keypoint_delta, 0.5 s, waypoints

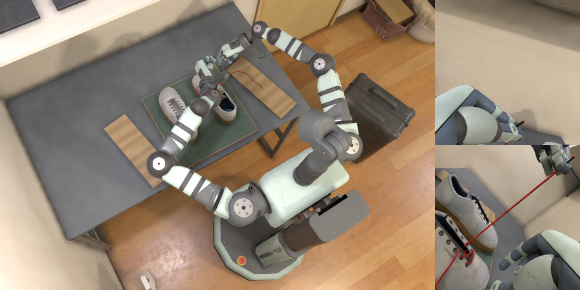R 111 1335 855, -26 95 -14, -90 -30 -32, 8, tips 13 24 105, 13 54 105, 6 36 63, -8 34 56. L 58 1194 785, 49 39 78, 82 9 -56, 0, tips 11 -36 106, 14 -43 105, 5 -38 57, -8 -35 50. Base. Camera 2260, 6 94 35, 100 -6 0

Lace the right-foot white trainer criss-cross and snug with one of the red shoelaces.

R500500500505501502497499499t500500500i500500500m500500499r500500500 L496398488492472517489475514t502490497i501508497m500500500r500500500 B500500500
